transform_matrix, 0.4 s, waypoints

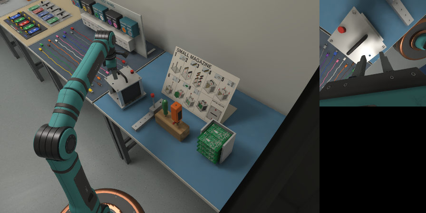R 626 278 231, 0 0 -100, -68 -73 0, 38. Base. Camera 18 -605 1142, 47 45 -76, 62 -78 -8
matrix: 0.735 -0.679 -0.001 0.626 -0.679 -0.735 -0.002 0.278 0.000 0.002 -1.000 0.231; gripper: 0.038
base: 0.000 0.000 0.000

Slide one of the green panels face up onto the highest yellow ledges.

matrix: 0.735 -0.678 0.000 0.626 -0.678 -0.735 0.000 0.278 0.000 0.000 -1.000 0.231
base: -0.106 -0.003 0.000
